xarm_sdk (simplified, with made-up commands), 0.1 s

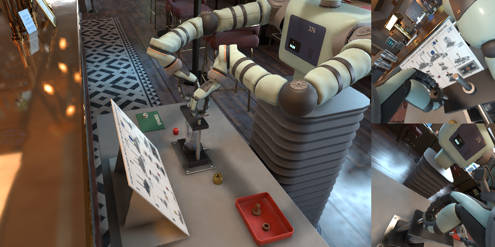R 480 -64 242, 0 0 -100, -94 35 0, 22, tips 11 22 104, 20 57 105, 5 57 105. L 479 60 241, 1 0 -100, -93 -37 -1, 22, tips 13 -21 104, 20 -56 105, 5 -56 105. Base. Camera 783 818 750, -26 -78 -56, -95 31 1
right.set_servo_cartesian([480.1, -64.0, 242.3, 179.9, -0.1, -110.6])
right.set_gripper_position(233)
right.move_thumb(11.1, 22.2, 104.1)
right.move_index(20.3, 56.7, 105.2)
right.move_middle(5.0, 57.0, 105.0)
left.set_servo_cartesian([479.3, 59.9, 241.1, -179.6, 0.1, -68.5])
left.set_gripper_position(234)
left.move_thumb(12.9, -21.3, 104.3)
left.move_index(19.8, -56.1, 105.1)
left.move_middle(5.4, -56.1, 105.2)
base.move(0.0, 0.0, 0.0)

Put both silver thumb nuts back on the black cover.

right.set_servo_cartesian([480.2, -63.8, 238.4, 179.9, -0.1, -110.5])
right.set_gripper_position(79)
right.move_thumb(13.9, 40.3, 99.0)
right.move_index(18.4, 47.8, 103.2)
right.move_middle(5.4, 48.3, 102.0)
left.set_servo_cartesian([479.9, 59.5, 237.6, -179.9, 0.4, -68.3])
left.set_gripper_position(82)
left.move_thumb(13.8, -39.1, 99.1)
left.move_index(18.6, -48.5, 103.0)
left.move_middle(4.8, -46.7, 101.8)
base.move(0.1, 0.2, 0.0)
